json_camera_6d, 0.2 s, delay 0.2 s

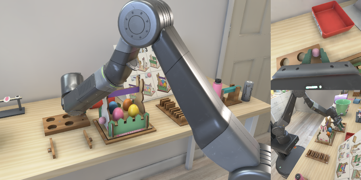R -236 87 929, -12 45 89, 98 -6 17, 30. Base. Camera 1269, 1 -92 -40
{"arm": {"position": [-0.236, 0.087, 0.929], "rotation": [-0.132, -0.891, 0.434, 0.984, -0.064, 0.167], "gripper": 0.030}, "base": [0.000, 0.000, 0.000]}

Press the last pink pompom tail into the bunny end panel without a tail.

{"arm": {"position": [-0.236, 0.080, 0.926], "rotation": [-0.133, -0.891, 0.434, 0.984, -0.066, 0.167], "gripper": 0.000}, "base": [0.000, 0.000, 0.000]}
